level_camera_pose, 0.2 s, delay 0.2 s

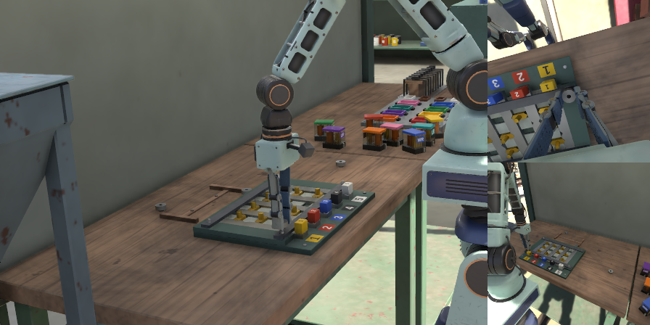R 47 587 1540, 0 100 0, -48 0 -88, 27. Base. Camera 1539, -2 28 96, 100 6 0
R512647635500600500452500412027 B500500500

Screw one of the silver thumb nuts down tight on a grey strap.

R511649635500600500452500412000
